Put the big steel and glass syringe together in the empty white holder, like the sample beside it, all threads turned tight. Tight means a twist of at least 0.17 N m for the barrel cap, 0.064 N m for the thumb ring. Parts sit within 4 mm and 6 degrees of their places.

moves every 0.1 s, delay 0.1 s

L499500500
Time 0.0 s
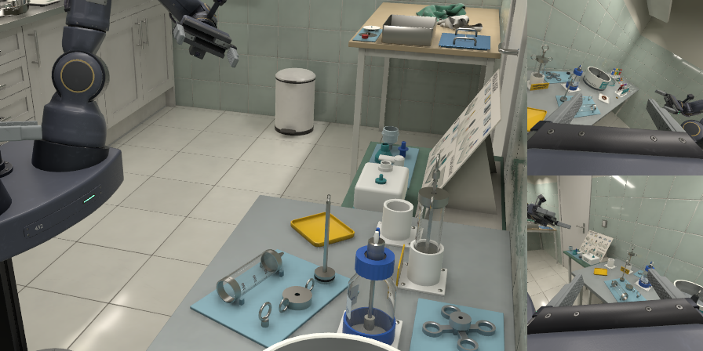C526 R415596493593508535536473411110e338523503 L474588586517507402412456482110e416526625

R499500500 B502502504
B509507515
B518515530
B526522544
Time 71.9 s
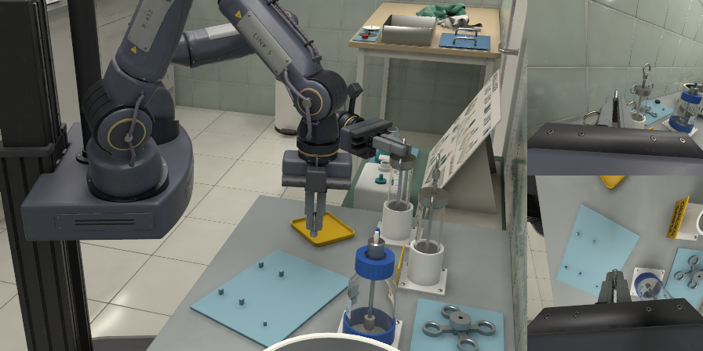C526 R525641499500600500600500492004e474530527 L573628551564500423423500436007e511594662

R522478528500481499500
R522478528500481499500
R522478528500481500500
R522479528500481500500
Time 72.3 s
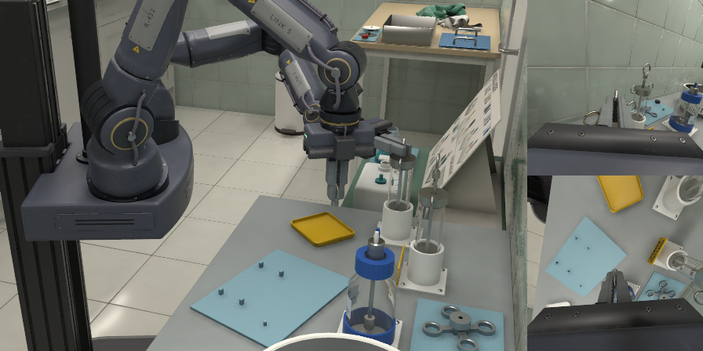C526 R535632511500600500598500520004e472529530 L573628551564500423423500436007e511594662

R523479528500481500500
R523479527500481500500
R523479528500481500500
R522479528500480500500
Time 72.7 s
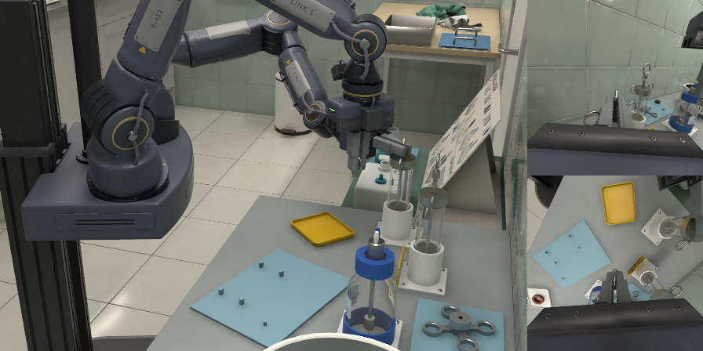C526 R545623522500600500589500546004e475530534 L573628551564500423423500436007e511594662

R522479528501480499500
R523480528501481499500
R524481529500481500500
R523483529500481500500
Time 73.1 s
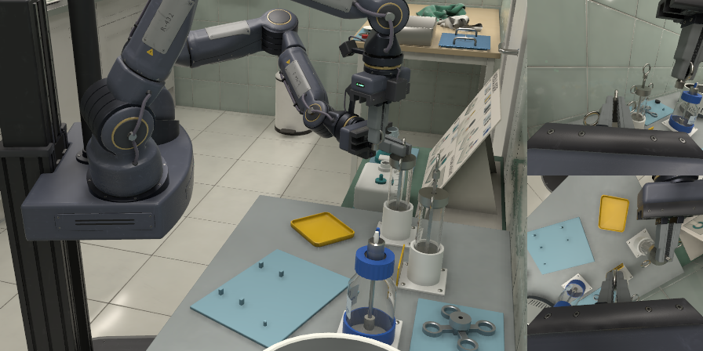C526 R555615534500600500572500569004e479533537 L573628551564500423423500436007e511594662

R523485529500481500500
R524487529500481499500
R523495527500482499500
R519503524500483500500
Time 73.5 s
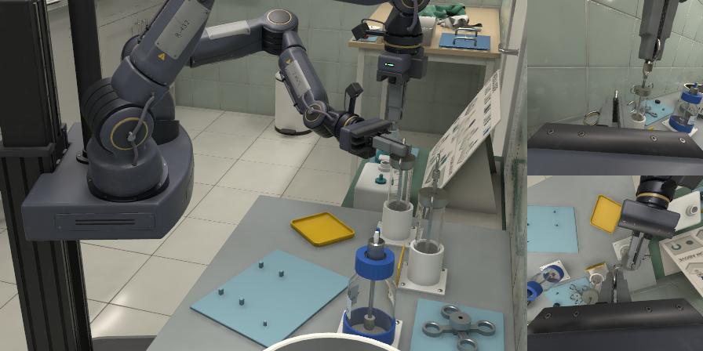C526 R566609546500600500550500587004e486538541 L573628551564500423423500436007e511594662

R513510517500487500500
R508514511501491500500
R503512505501495499500
R501507501
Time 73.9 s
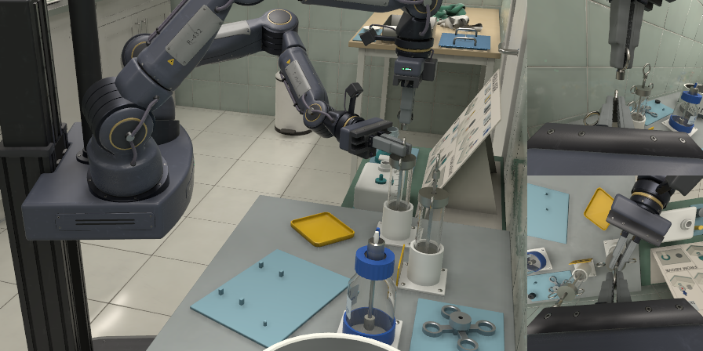C526 R571614552500600500535500594004e493544545 L573628551564500423423500436007e511594662

R499503500
hold
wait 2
R499500499
R499503499
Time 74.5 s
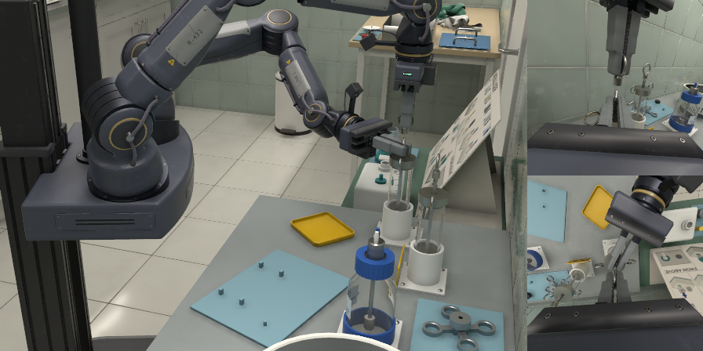C526 R571615553501600501534499594004e493544545 L573628551564500423423500436007e511594662

R499507500
R499509500
R499508500
R499505500
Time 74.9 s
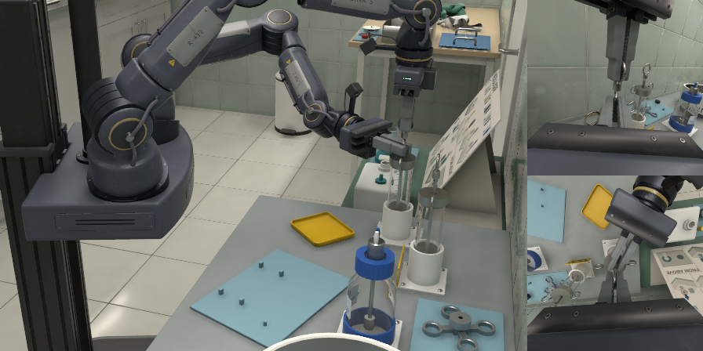C526 R572618552500600500534499594004e494545545 L573628551564500423423500436007e511594662

hold
hold
R499501500500514501500e502504508
R499501499500529501500
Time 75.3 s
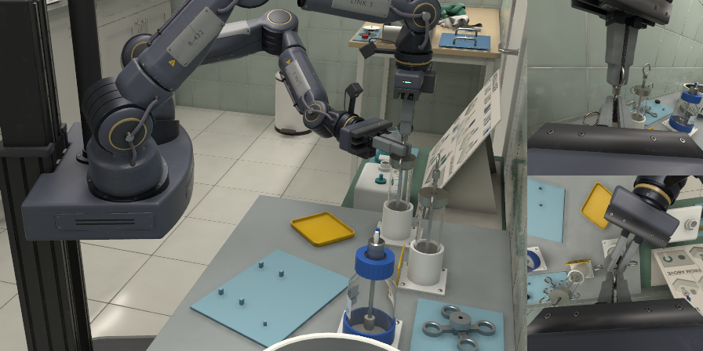C526 R572619552501600500534500594004e494545545 L573628551564500423423500436007e511594662

R498501500500541500500
R498501499500546500500
R498501500500550500500
R498501500500550501500
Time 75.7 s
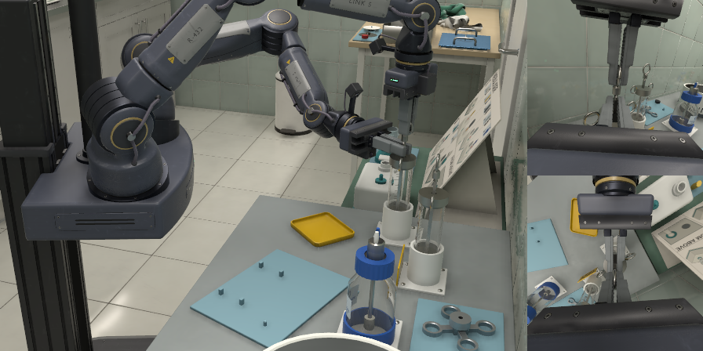C526 R572619552500600500576500565004e494546549 L573628551564500423423500436007e511594662

R498501500500551500500
R498501500500551500500
R498501500500552500500
R499501500500550500500
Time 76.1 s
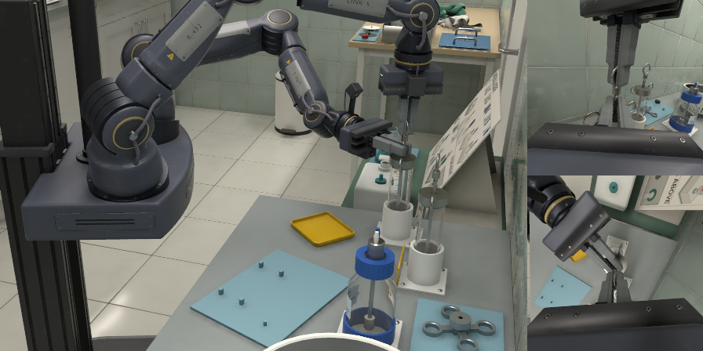C526 R571619552500600500600500497004e494546554 L573628551564500423423500436007e511594662

R499501500500550500500
R499501500500550500500
R498501500500550500500
R498501500500551500500e502508514
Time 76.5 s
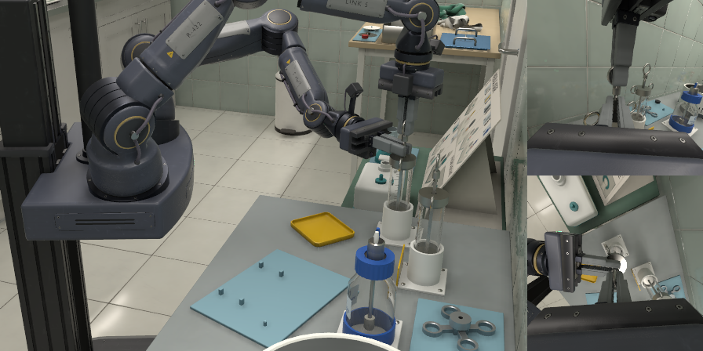C526 R571619552500600500574500433004e494548558 L573628551564500423423500436007e511594662

R499501500500545500500
R499501500500536500537
R499501500500522500500
hold
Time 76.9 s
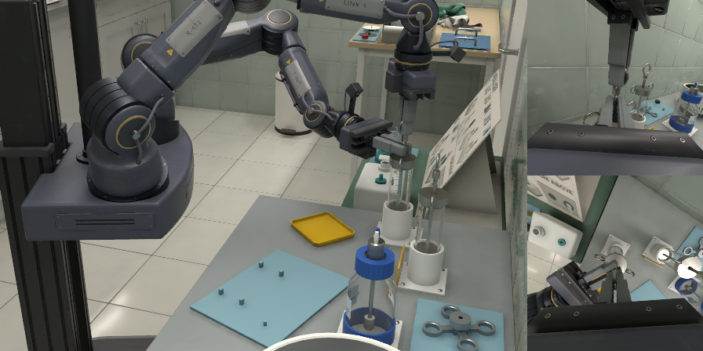C526 R571619552500600500520500402004e494550562 L573628551564500423423500436007e511594662

hold
hold
hold
hold
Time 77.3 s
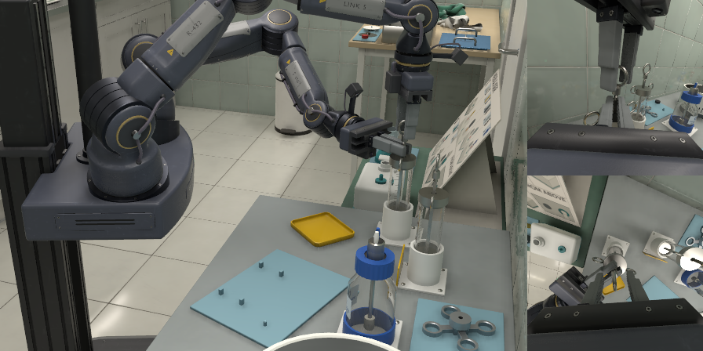C526 R571620552500600500513500401041e494550563 L573628551564500423423500436007e511594662

hold
R499499500500487500500
R499499500500471500500
R499499499500457499500
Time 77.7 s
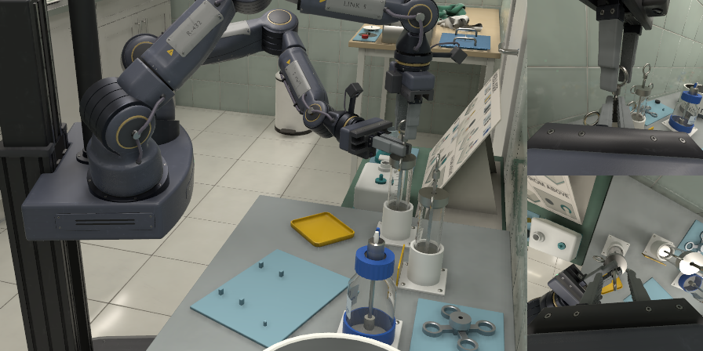C526 R571620553500600500525500403041e494550563 L573628551564500423423500436007e511594662

R499499500500449499500
R499499500500444500500
R499499500500442500500
R499499500500444500500
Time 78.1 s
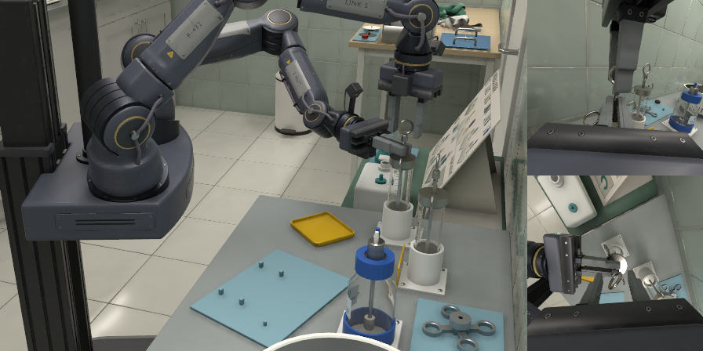C526 R571620552500600500584500446041e494548558 L573628551564500423423500436007e511594662

R499499500500443500500
R499499500500443500500e503500490
R499499500500443500500
R499500500500443500500
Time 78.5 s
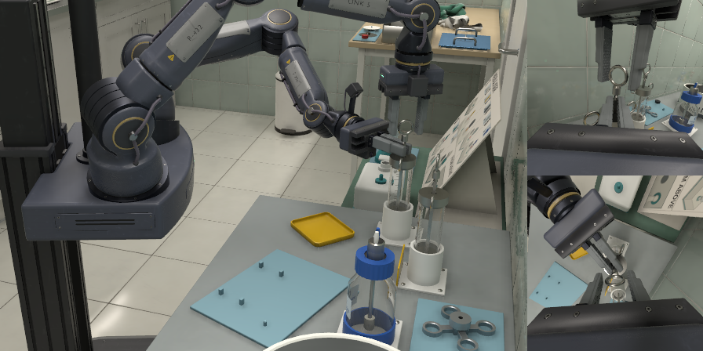C526 R571619552500600500597500524041e494546553 L573628551564500423423500436007e511594662

R499500500500443500500
R498499499501443500500
R498499500500443500500
R499499500500443500500
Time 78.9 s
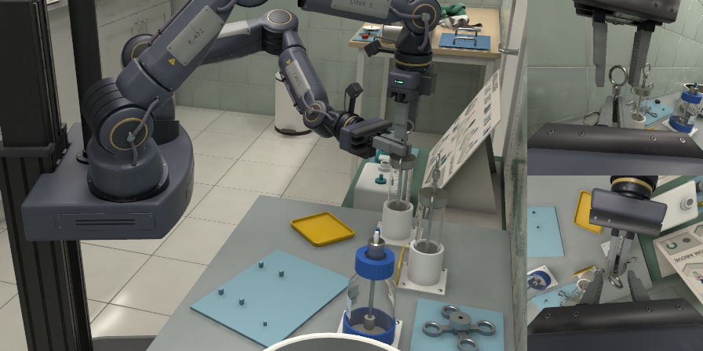C526 R571620552500600500547500588041e494546547 L573628551564500423423500436007e511594662

R499499500500444500500
R499499499500443500500
R498500500500444500500
R498499501500444500500
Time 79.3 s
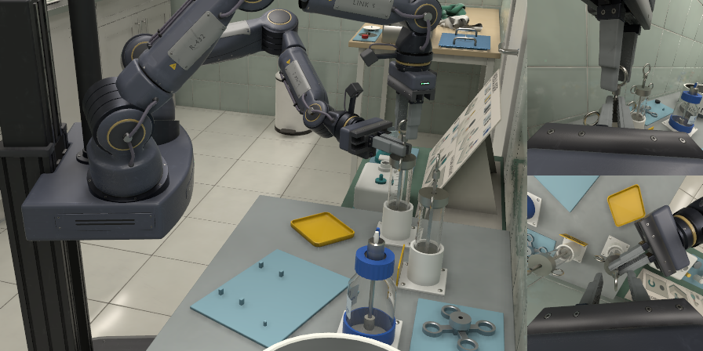C526 R572620552500600500468500595041e495545541 L573628551564500423423500436007e511594662

R499499500500444500500e503503492
R499499500500444500500
R499499500500444500500
R499499500500443500500
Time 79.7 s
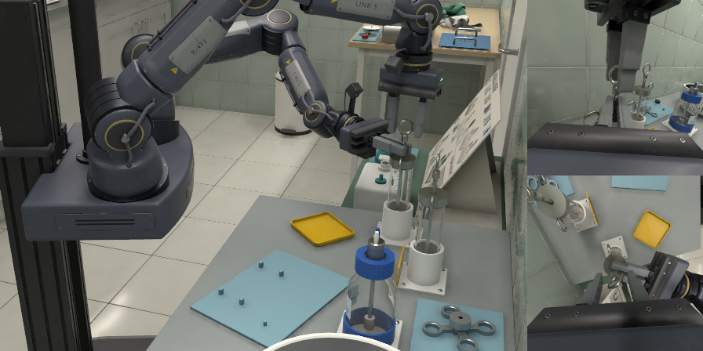C526 R571620553500600500409500542041e496546537 L573628551564500423423500436007e511594662

R499499500500443500500
R499500500501443500500
R499499500501443500500
R498499500500444499500
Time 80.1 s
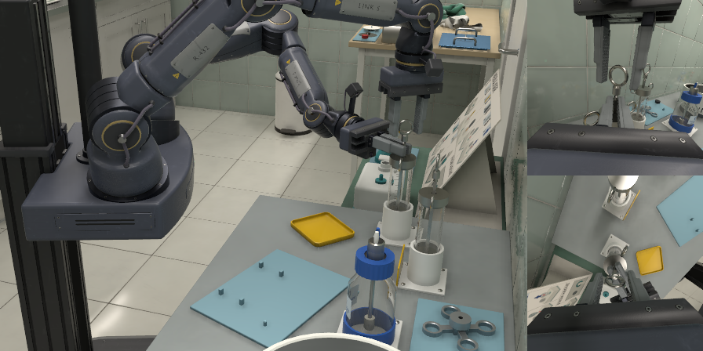C526 R572620552500600500408500462041e497547532 L573628551564500423423500436007e511594662

R498499501500444499500
R498500500500453500500
R499500500500463500500
R499499500500478500500
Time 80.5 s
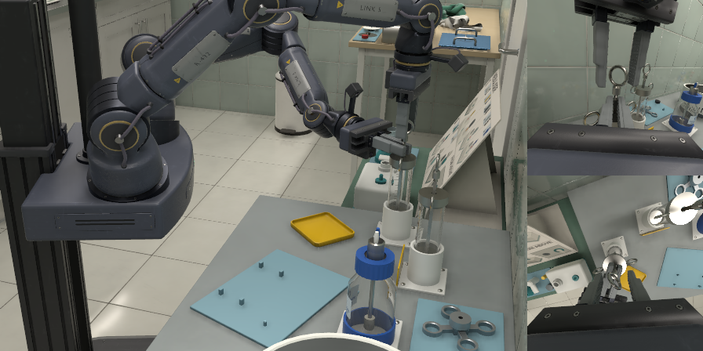C526 R571620552500600500457500410041e497548528 L573628551564500423423500436007e511594662

R499499500
hold
R499500501500500500460
R499499500500500500460
R499499500500500500460
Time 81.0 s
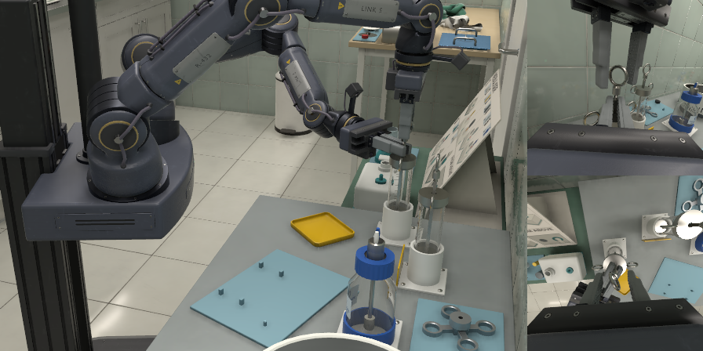C526 R571620552500600500470500405041e498549527 L573628551564500423423500436007e511594662

hold
R498499500500500500467
hold
hold
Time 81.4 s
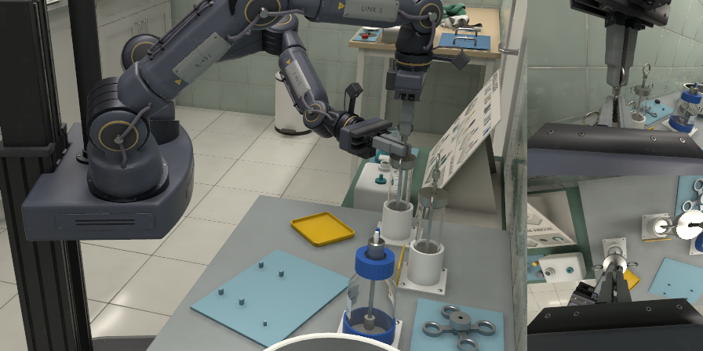C526 R571620552500600500470500405005e498549527 L573628551564500423423500436007e511594662

hold
R499499500
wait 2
R498499500500514500500
R498499500500529500500
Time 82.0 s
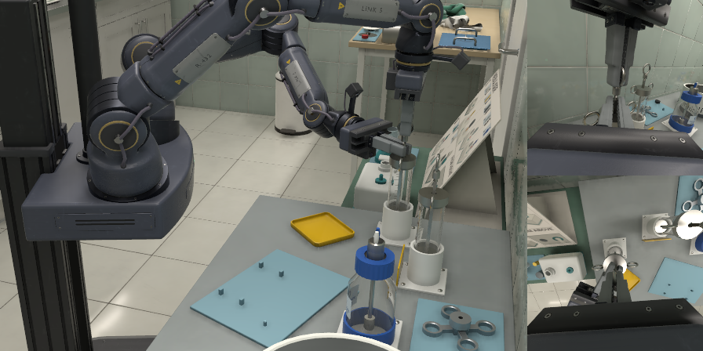C526 R572620552500600500468500405004e498549527 L573628551564500423423500436007e511594662

R499500500500544500500
R499500500499552500500e499497513
R499500500499555500500
R498500500500557500500
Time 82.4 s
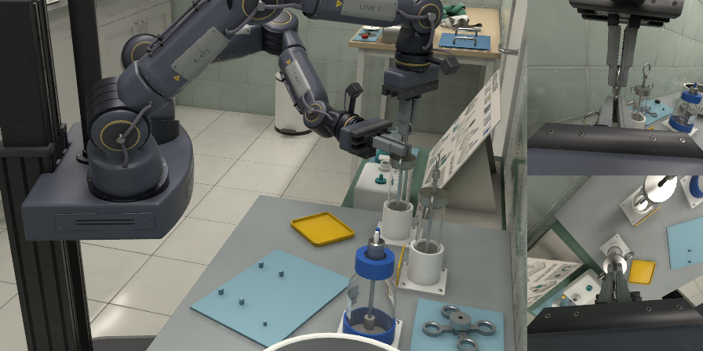C526 R572620552500600500417500444004e497548530 L573628551564500423423500436007e511594662

R498500500500558500500
R499500500500557500500
R499500500500556500500
R499500500499557500500
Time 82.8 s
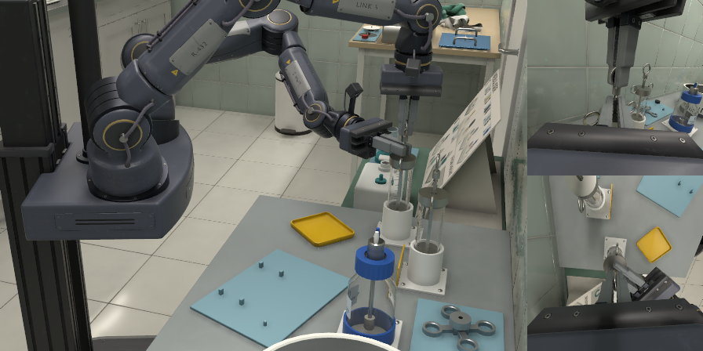C526 R571620552500600500403500523004e496546535 L573628551564500423423500436007e511594662

R499500500499557500500
R499500500500557500500
R499500500500557500500
R499500500500557500500e500502516
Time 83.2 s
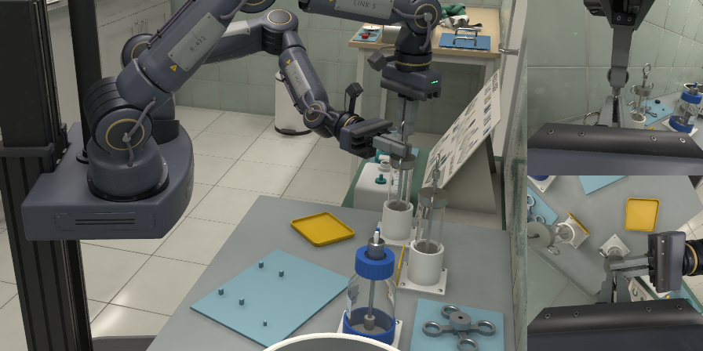C526 R571620552500600500450500587004e495545539 L573628551564500423423500436007e511594662

R499500500500558500500
R499500500500556500500
R499500500500556500500
R499500500500558500500
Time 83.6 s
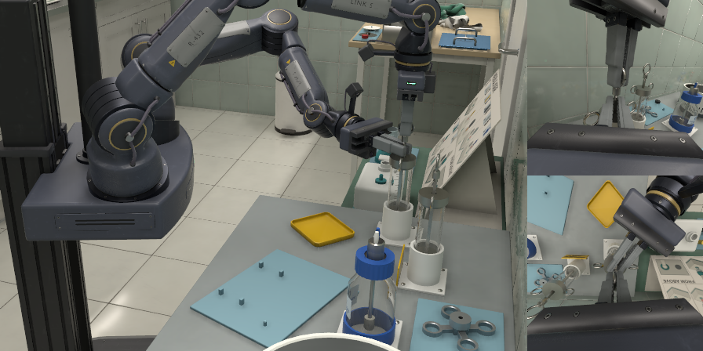C526 R571620553500600500530500595004e494545545 L573628551564500423423500436007e511594662

R499500500500557500500
R499500499500556500500
R499500499500557500500
R499500499500556500500
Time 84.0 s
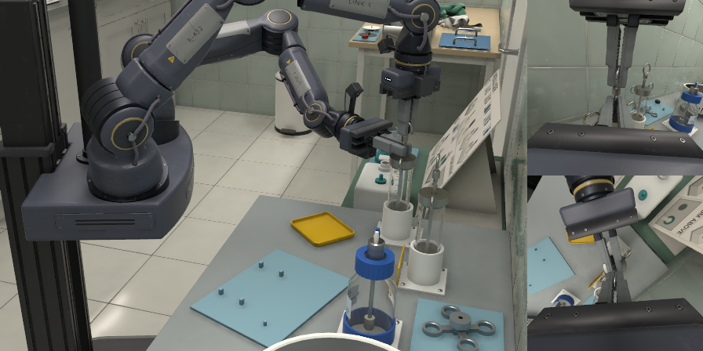C526 R571620553500600500590500543004e494546550 L573628551564500423423500436007e511594662

R499500500500557500500
R499500500500557500500
R499500500500558500500e501507516
R499500499500557500500
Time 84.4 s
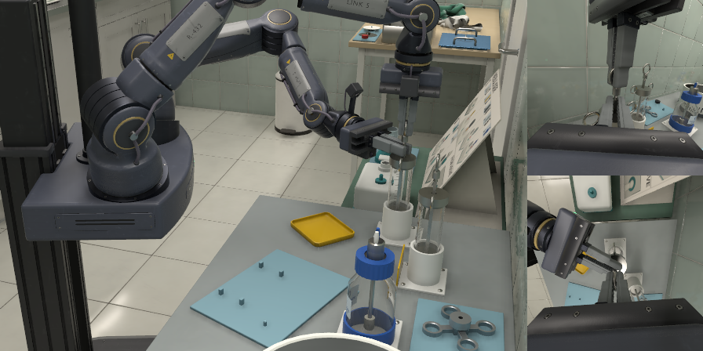C526 R571620553500600500593500463004e494547555 L573628551564500423423500436007e511594662

R498500500500557500500
R498500500500556500500
R499500500500549500500
R499500500500537500537
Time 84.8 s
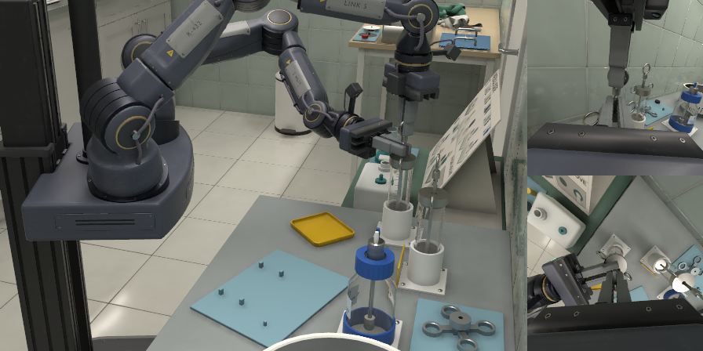C526 R571620553500600500538500407004e494549561 L573628551564500423423500436007e511594662

R499500500500522500500
hold
hold
hold
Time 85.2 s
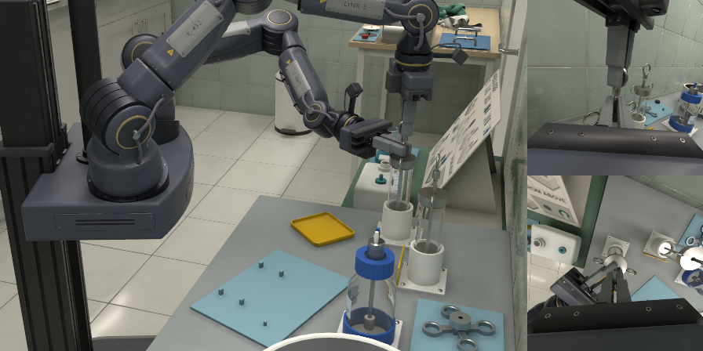C526 R571620553500600500512500401008e494550563 L573628551564500423423500436007e511594662

hold
hold
hold
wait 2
R499499499500486500500
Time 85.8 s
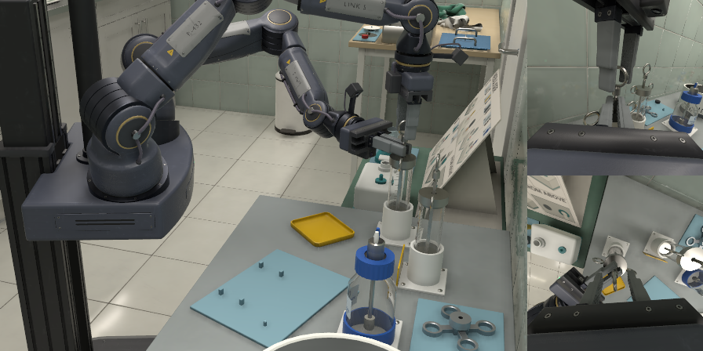C526 R571620553500600500512500401041e494550563 L573628551564500423423500436007e511594662

R499499499500471500500
R499499499500457499500
R498499501500448499500
R498499500500445500500
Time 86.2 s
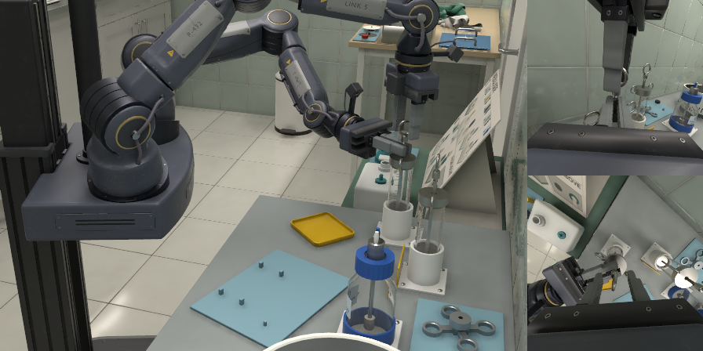C526 R572620552500600500547500412041e494549560 L573628551564500423423500436007e511594662

R499499500500444500500e503499491
R499499500500442500500
R499499500500443500500
R499499499500445500500
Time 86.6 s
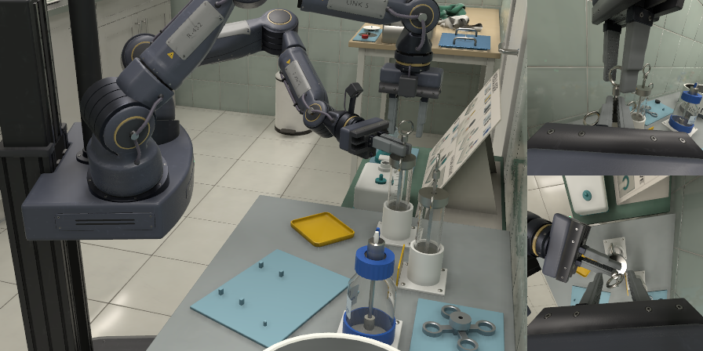C526 R571620553500600500597500475041e494547556 L573628551564500423423500436007e511594662

R499499500500444500500
R498499500500443500500
R498500500500443500500
R499499500501443500500
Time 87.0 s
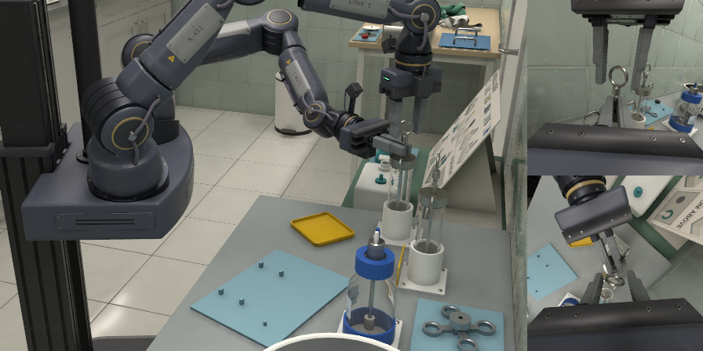C526 R571620553500600500585500552041e494546550 L573628551564500423423500436007e511594662

R499499500501443500500
R499499500500443500500
R499499500500444500500
R499499500500443500500
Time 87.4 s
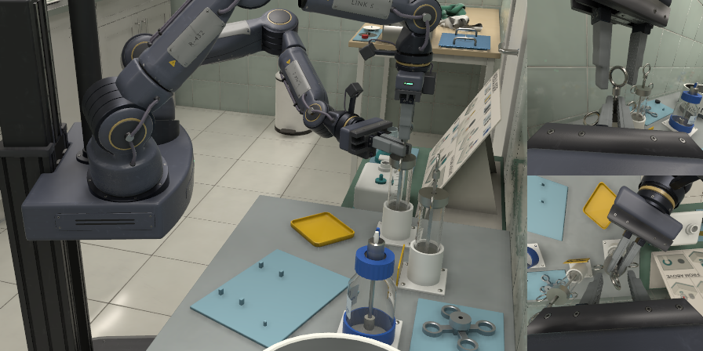C526 R571620552500600500519500598041e495545544 L573628551564500423423500436007e511594662

R498500499500444500500
R498500500500443500500
R499499500500443500500e503503492
R499499500500443499500
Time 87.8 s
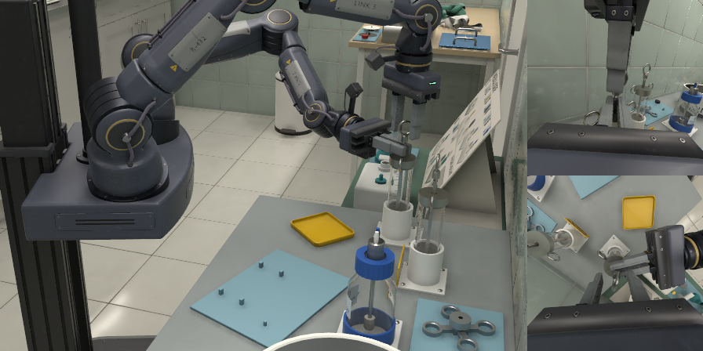C526 R571620552500600500442500581041e495546539 L573628551564500423423500436007e511594662

R499499500500444499500
R498499500500443500500
R499499500500443500500
R499499500500444500500
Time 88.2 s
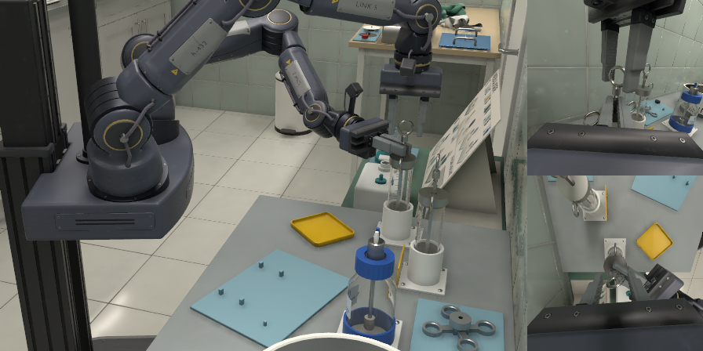C526 R571620552500600500401500512041e496546535 L573628551564500423423500436007e511594662

R499499501500443500500
R499500500500442500500
R499500500500445500500
R498500500500452500500
